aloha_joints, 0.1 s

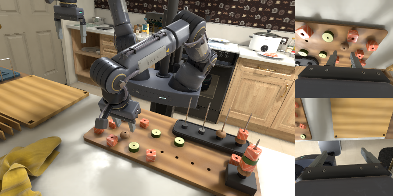R joints -18 -7 -23 103 -23 83 -2, 331 -340 261, 0 0 -100, 0 -100 0, 110. L joints -19 69 -2 46 -9 95 20, 539 27 62, -41 2 -91, -6 -100 0, 43. Torso joints 522. Base. Camera 976 228 421, -85 -26 -46, -34 94 9
[-0.334, 1.203, -0.043, 0.806, -0.158, 1.650, 0.355, 0.39, -0.314, -0.128, -0.393, 1.792, -0.401, 1.450, -0.030, 1.00, 0.522, 0.000, 0.000, 0.000]

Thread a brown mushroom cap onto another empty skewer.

[-0.333, 1.204, -0.044, 0.812, -0.158, 1.644, 0.355, 0.39, -0.314, -0.128, -0.393, 1.791, -0.401, 1.450, -0.030, 1.00, 0.521, 0.000, 0.000, 0.000]
